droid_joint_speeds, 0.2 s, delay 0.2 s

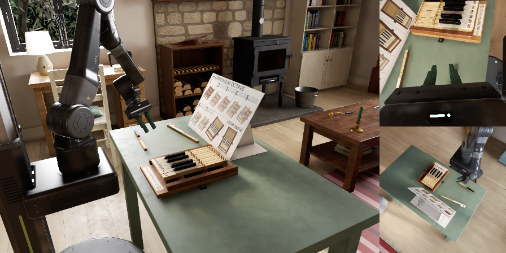R joints -34 33 110 130 -56 145, 371 88 98, 27 -59 -76, -95 -29 -11, 30. Torso joints 431. Base. Camera 14 -1006 581, 42 82 -39, 89 -46 -3

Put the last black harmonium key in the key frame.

[-0.11, 0.32, -0.29, 0.46, -0.30, 0.33, 0.73, 0.000, 0.000, 0.000, 0.00]
